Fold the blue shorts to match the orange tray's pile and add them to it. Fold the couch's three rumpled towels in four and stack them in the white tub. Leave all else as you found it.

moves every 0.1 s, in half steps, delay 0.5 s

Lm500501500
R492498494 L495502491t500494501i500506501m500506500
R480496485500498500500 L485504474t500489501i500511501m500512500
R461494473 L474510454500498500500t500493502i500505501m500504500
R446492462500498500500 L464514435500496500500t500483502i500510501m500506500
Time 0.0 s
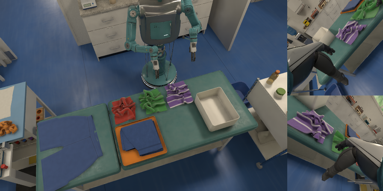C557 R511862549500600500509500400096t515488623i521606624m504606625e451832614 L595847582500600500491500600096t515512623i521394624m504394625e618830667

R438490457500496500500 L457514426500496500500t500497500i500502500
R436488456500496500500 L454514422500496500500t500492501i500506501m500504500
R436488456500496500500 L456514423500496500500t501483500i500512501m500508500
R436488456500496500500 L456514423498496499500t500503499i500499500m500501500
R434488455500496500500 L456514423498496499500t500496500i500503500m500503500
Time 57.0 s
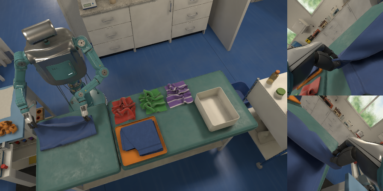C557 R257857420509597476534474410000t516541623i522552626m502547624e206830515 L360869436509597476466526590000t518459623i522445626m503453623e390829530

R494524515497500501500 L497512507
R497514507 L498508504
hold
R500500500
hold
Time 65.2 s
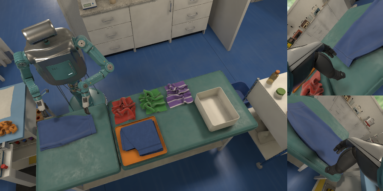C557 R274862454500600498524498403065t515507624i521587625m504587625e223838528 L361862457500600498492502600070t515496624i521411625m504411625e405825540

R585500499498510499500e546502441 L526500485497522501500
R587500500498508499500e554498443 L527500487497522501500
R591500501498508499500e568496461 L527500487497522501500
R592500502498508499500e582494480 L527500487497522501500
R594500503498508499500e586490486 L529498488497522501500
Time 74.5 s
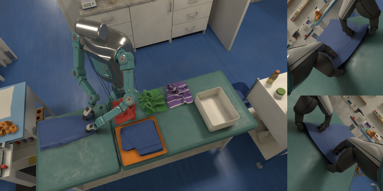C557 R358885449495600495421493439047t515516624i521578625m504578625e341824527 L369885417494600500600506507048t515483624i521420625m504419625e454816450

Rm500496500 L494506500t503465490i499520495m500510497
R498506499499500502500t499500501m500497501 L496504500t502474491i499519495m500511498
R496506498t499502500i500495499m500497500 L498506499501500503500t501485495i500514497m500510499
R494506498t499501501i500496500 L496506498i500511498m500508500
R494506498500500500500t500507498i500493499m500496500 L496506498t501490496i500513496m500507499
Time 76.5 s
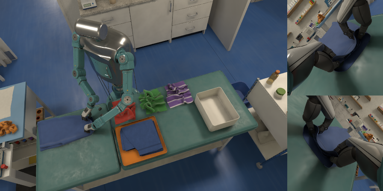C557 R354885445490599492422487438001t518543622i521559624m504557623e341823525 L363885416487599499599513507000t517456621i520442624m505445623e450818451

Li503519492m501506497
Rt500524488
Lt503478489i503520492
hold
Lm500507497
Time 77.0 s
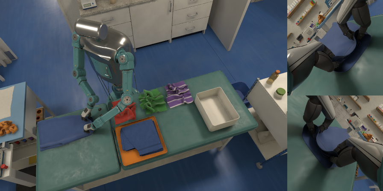C557 R353885445489599491422486439000t519542622i524559624m505557624e341823525 L363885416486599499599514506000t516456621i516442624m504445623e450818451

R498504499 Lt503477488i504520491
R497496501 L499496497
R496484500e482492497 L499484497i502521491
R496466500e470484489 L496468498
R496454500e464476487 L494456498500502500500m501506497
R494450500e465472485 L495450496501502503500t501476488
R492448499499500502500e465470485 L495450496
R489450500e467470486 L492450492500500504500m500507497
R487450499498500504500e472474488 L490450492
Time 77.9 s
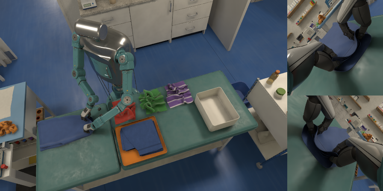C557 R352883445489599491422486439000t519542622i524559624m505557624e338822524 L363883416487599499599513506000t518456622i523444625m504446623e451817450

R486450496498500504500 L490450494500500504500
R486452496498500504500m500492496 L488450493500500504500
R484456496 L488456493500500504500
R486464496499500502500 L490462494
R490472498 L492472494499500502500
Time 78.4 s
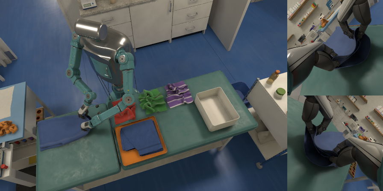C557 R350870445488599490422485439000t519543622i524559624m505557624e329815521 L361870415484599499599516506000t519456622i524444625m504446623e454813447

R492480499499500502500 L495480496
L496490498
R498498499
hold
hold
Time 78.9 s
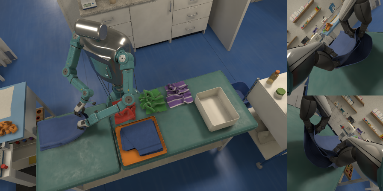C557 R347859444486598489423482439000t519543622i524559624m504557624e325812520 L358859413481598499598519505000t519456622i524444625m504447624e454810445

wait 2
R494484500497500501500 L494484498499500502500
R486464498 L487464495500500504500
R476442496497500503500e474472494 L480442491500498504500
R472430495496500505500e472466490 L474430489500498506500
R468422493495500507500e473464493 L470420488500500506500
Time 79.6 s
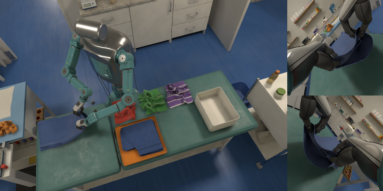C557 R346856443485598489423481439000t519543622i524559624m504557624e324811520 L357856413481598499598519505000t519456622i524444625m504447624e453809444

R468422493498500506500e475466492 L470420488500500506500
R468420493498500506500e475464492 L470420488500500506500
R468420493496502505500e477464493 L472422490500500506500
R469418491496502505500e479460493 L470420488500500506500
R471420492495500507500e481460494 L470420488500498506500
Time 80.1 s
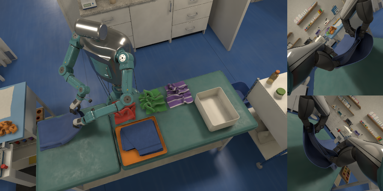C557 R341846442483597486423478440000t519543622i524559624m504557624e319806519 L353846411477597499597523506000t519456622i524444625m504447624e451806442

R470422494497500507500e481460494 L472420488500498506500
R468422493495500507500e483460495 L472420488499500508500
R468420493495500507500e483458495 L472422488499500508500
R468420493495500507500i496481492e484458496 L472420488499500508500
R470420494495500507500e486456496 L472420488499500508500
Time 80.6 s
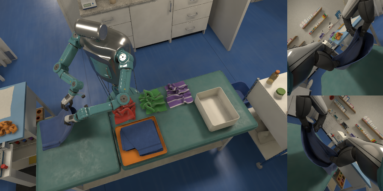C557 R332823440478596482424472441000t519543622i524559624m504557624e312795517 L344823408471596499596529506000t519456622i524444625m504447623e443796438

R471420492495500507500 L471420486499500508500t500476488
R468420493495502507500 L471420486499500508500i495520491
R468420493495502507500 L473420487499498508500
R468420493497500507500 L473422487497498507500m501507497
R469420491497500507500 L473422487497500507500t500475487
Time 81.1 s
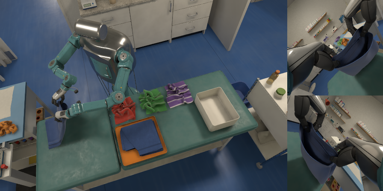C557 R323802438472593478426464443000t519543622i523559625m504557624e308784516 L336802405465594498593535506000t519456622i524444625m504447623e435786436

R469420491495500507500e493450501 L473420487499500508500
R471420492495500507500 L473422487499498508500i494520491
R473428493496500505500 L477430488499498508500m500507496
R476440494496502505500 L480440490i495521490
R482454497 L485456489498500504500i499523490
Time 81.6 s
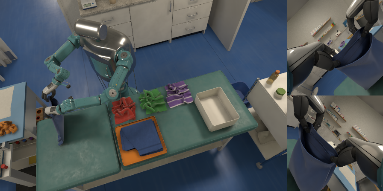C557 R315781435467591474429458444000t518543622i522560625m504557624e306773515 L328781402459591498591542506000t520456622i526444625m504448623e424773437

R487468499497500503500 L490468492498498504500
R492482499 L496484494
R496494500 Lt501475487
Lm501507497
Li501524489
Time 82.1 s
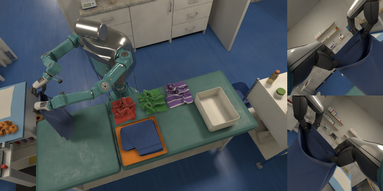C557 R309763433463588471430453446000t518543622i522560625m504557624e306762515 L321762400453588498588547506000t519455622i521443626m504448623e414758443

hold
Lt500475487
hold
hold
Li499526488
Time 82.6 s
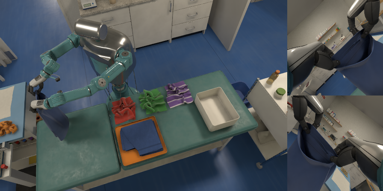C557 R308759433462588470431452446000t518543622i522560625m504557624e306761515 L320759400452588498587548506000t519454622i518442626m504449623e413755444

hold
hold
hold
hold
hold
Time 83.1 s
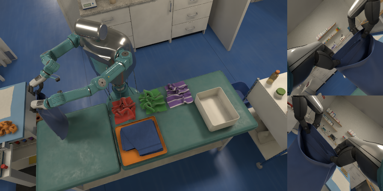C557 R308759433462588470431452446000t518543622i522560625m504557624e306762515 L320759400452588497587548506000t520454622i521441627m505450623e413755444

Lm500505497
hold
hold
hold
hold
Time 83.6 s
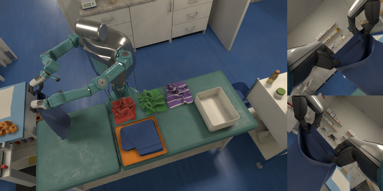C557 R308759433462588470431452446000t518543622i522560625m504557624e306762515 L320759400452588497587548506000t520454622i521441627m505451623e413756444

hold
hold
hold
hold
hold
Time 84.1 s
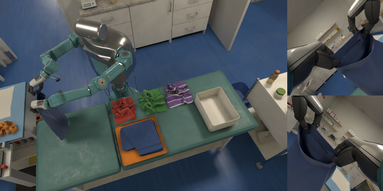C557 R307759433462588470431452446000t518543622i522560625m504557624e306762515 L320759399452588497587548506000t521453622i520441627m504452622e413755444

hold
hold
hold
hold
hold
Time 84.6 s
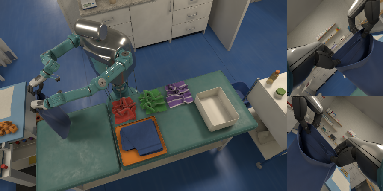C557 R307759433462588470431452446000t518543622i522560625m504557624e306762515 L320759399452588497587548506000t522453622i520441627m504454621e413756444

hold
hold
hold
hold
hold
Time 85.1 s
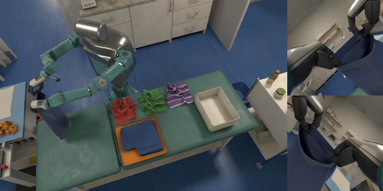C557 R308759433462588470431452446000t518543622i522560625m504557624e306762515 L320759399452588497587548506000t521451622i520440627m504454621e413756444

hold
hold
hold
hold
hold
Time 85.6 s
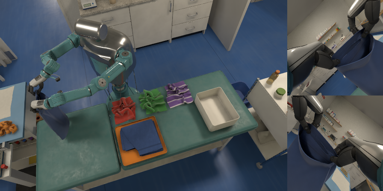C557 R308759433462588470431452446000t518543622i522560625m504557624e306762515 L320759399452588497587548506000t521452622i520440627m504454621e413756444

hold
hold
R493500495500498500500 L500502494500496500500
R489500489500492500500 L501500492500492500500
R488498482500486500500 L502500490498486499500
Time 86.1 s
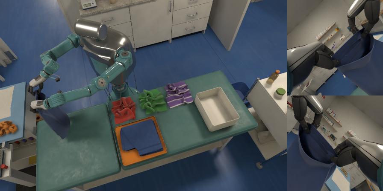C557 R307759433462588470431452446000t518543622i522560625m504557624e306762515 L320759399452588497587548506000t521452622i520441627m504453621e413756444

R484500476502484501500 L500500489500482500500
R481500473500482500500 L499498487499480502500
R482498471500480500500m500492497 L501496487499480502500
R482498471500480500500 L503496488500480500500
R482498471500480500500t501524488 L500498489500480500500e514498493
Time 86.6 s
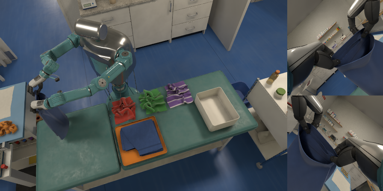C557 R307759431463588468433452443000t518543622i522560625m504557624e305762516 L320759398452588495587548509000t521453622i520441627m504454621e414757443

R483498473500480500500i498479491 L500498489500480500500
R483496473497480501500 L503496488500480500500
R484496472497480501500m501492496 L502496490500480500500
R484498472500480500500 L500498489498480499500
R484496472500480500500t500525488 L500496489498482499500
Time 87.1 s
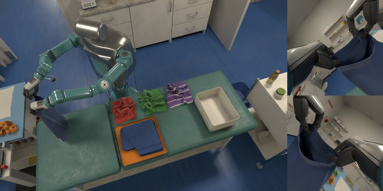C557 R303758424468588464442452434000t519543622i522560625m504556624e304762517 L321759395453588487584548523000t521453622i520441627m504454621e417759441

R483494473498480499500e500490500 L503496488500482500500
R483494473498480499500e503488499 L501496487500480500500
R483496473500480500500t500525487i497478491 L500498489500480500500
R487496475499482502500 L499496491500482500500
R489498480499486502500m501492496 L501496492500486500500
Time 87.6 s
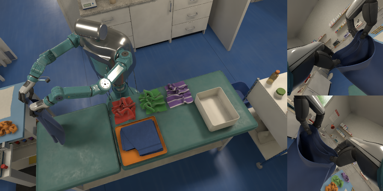C557 R298758417475588459455452424000t519543622i523559625m504556624e303762517 L321758392457588479579548538000t521452622i520441627m504454621e419758440

R491498485500490500500 L503498493498488499500
R491498490500492500500 L502500494498492499500
hold
L501500498500498500500
hold
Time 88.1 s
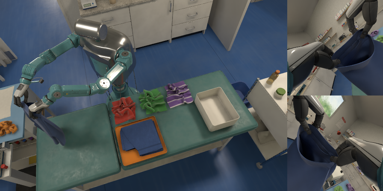C557 R294757409483588455471452417000t518544622i516560625m504554624e306759515 L321757388461588471571548552000t521452622i520441627m504454621e417757441

R497500501
hold
hold
hold
B500500501
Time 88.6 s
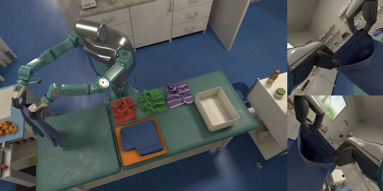C557 R293757407486588454475452416000t518544622i516560625m504554624e307758515 L321757387463588469568548555000t521452622i520441627m504454621e417756441

B500501507
B499503517
B498505528
B497507538
B496508547
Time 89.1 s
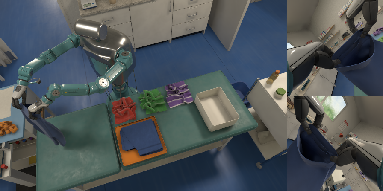C557 R293757407486588454475452416000t518544622i516560625m504554624e307758514 L321757387463588469568548555000t521452622i520441627m504454621e417756441

B496509555
B496511563
B495512569
B494513573
B494513575
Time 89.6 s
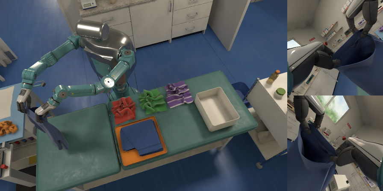C557 R311757395490588453483452414000t518544622i516560625m504554624e316758502 L341757378466588465562548562000t521452622i520441627m504454621e433756442

B494513577
B494513578
B494514577
B494513574
B495512569
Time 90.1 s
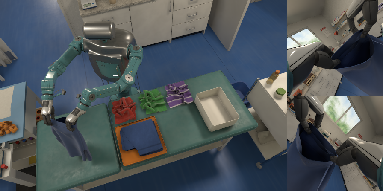C557 R356757375501588452503452412000t519544622i516560625m504554624e335758482 L389757366475588459547548574000t521452622i520441627m504454621e462756448

B495511564
B496510557
B496508549
B497507540
L497498501 B498506531
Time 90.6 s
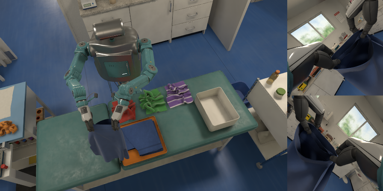C557 R425757366516588455531452418000t520544622i516560625m504553623e374758459 L459757367489587453521548585000t521452622i520441627m504454621e505756470

B499504520
B499501510
hold
hold
hold
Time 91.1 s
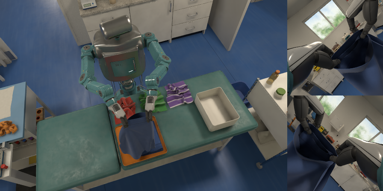C557 R465757371524588459546452425000t520544622i516560625m504553623e396758453 L499757379498587452504548587000t521452622i520441627m504454621e523756487

hold
hold
hold
R500500500
L500500500
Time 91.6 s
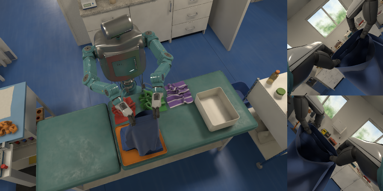C557 R470757372526588460548452426000t520544622i516560625m504553623e398758453 L504757381500588452502548588000t521452622i520441627m504454621e525756489

R499498502
L499498502
Re501502498 Le501504498
R500498500e503506497 Le502506496
R500498500e504508495 L500498500e500508496
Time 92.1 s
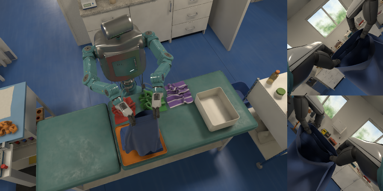C557 R471757372525588460548452426000t520544622i516560625m504553623e398758453 L504757381500588452502548588000t521452622i520441627m504454621e525756489

Re502508494 Le500508494
R499494502e502510494 Le500510494
Re505512493 Le499514493
Re507514494 L502496501e499516493
Re507514494 Le498516490
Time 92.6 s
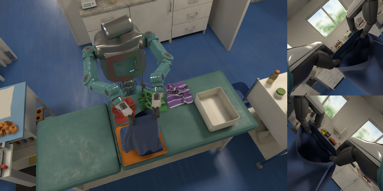C557 R471757372525588460548452426000t520544622i516560625m504553623e398759452 L504757381500588452502548588000t521452622i520441627m504454621e525758488

Re508516492 Le498516490
Re508516492 Le498516490
Re508516492 Le498518490
R499496502e509516493 Le496518490
Re511516494 Le494518489
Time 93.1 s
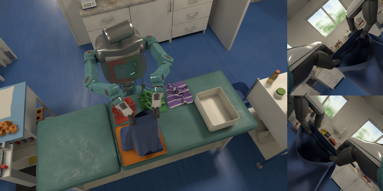C557 R471757372526588460548452426000t520544622i516560625m504553623e400763450 L504757381500588452502548587000t521452622i520441627m504454621e524761486

Re510516496 L499498502e493518491
Re510514496 Le493516491
Re512514496 Le491514490
Re513512499 Le490514492
R500500500e512510498 Le490512494
